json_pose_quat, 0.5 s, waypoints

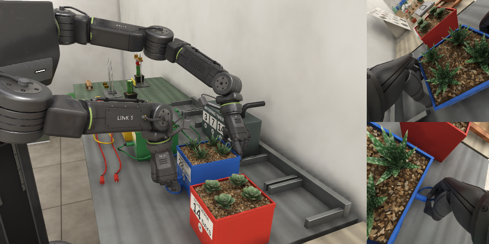R 518 81 853, -17 52 -84, 50 -69 -53, 0, tips 11 35 90, 15 47 92, 5 38 53, -9 36 47, -18 35 43. L 644 199 903, -14 0 -99, -73 68 10, 44, tips 5 -1 101, 10 -80 101, 5 -37 63, -8 -34 56, -18 -33 51. Base. Camera 802 -510 1300, -36 85 -38, 92 39 1
{"right": {"position": [0.518, 0.081, 0.853], "rotation": [0.285, -0.919, -0.273, 0.006], "gripper": 0.000, "thumb": [0.011, 0.035, 0.090], "index": [0.015, 0.047, 0.092], "middle": [0.005, 0.038, 0.053], "ring": [-0.009, 0.036, 0.047], "little": [-0.018, 0.035, 0.043]}, "left": {"position": [0.644, 0.199, 0.903], "rotation": [0.063, 0.398, -0.915, -0.029], "gripper": 0.044, "thumb": [0.005, -0.001, 0.101], "index": [0.010, -0.080, 0.101], "middle": [0.005, -0.037, 0.063], "ring": [-0.008, -0.034, 0.056], "little": [-0.018, -0.033, 0.051]}, "base": [0.000, 0.000, 0.000]}

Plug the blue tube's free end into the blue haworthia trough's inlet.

{"right": {"position": [0.515, 0.073, 0.854], "rotation": [0.320, -0.887, -0.327, -0.060], "thumb": [0.020, 0.058, 0.068], "index": [0.023, 0.020, 0.067], "ring": [-0.009, 0.036, 0.046], "little": [-0.019, 0.035, 0.043]}, "left": {"position": [0.643, 0.198, 0.901], "rotation": [0.060, 0.385, -0.921, -0.033], "thumb": [0.023, 0.002, 0.100], "index": [0.019, -0.074, 0.103], "middle": [0.005, -0.036, 0.062], "ring": [-0.008, -0.033, 0.055]}, "base": [0.000, 0.000, 0.001]}
